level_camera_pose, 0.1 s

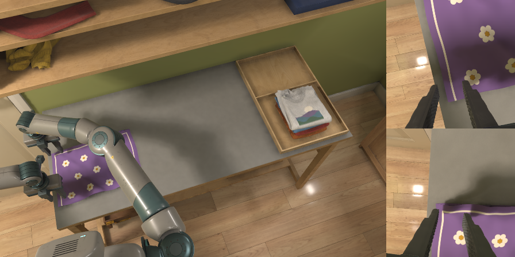R -619 1348 645, 1 100 2, 97 -2 25, 43. L -567 1347 437, 1 100 1, 97 -1 26, 42. Base. Camera 2191, -1 87 49, 100 1 0
R345837411501600502597498525043 L358837359501600501597499526042 B500500500

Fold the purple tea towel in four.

R342840410502600501595498532043 L359840356502600500595498532042
